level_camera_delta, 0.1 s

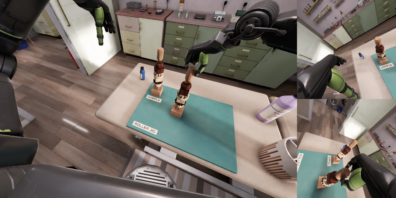R 186 278 385, 0 100 0, -56 0 83, 19, tips 15 23 124, 15 71 125, 7 43 74, -10 40 66, -21 40 59. L -164 173 466, 0 100 0, -16 0 -99, 96, tips 15 12 123, 21 -106 124, 4 -106 125, -13 -107 122, -28 -104 102. Camera 629, 0 78 63, 100 0 0

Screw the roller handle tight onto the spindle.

R499500499500522499496t500501500i500495500m500500500r500500500l500500500 L500500500
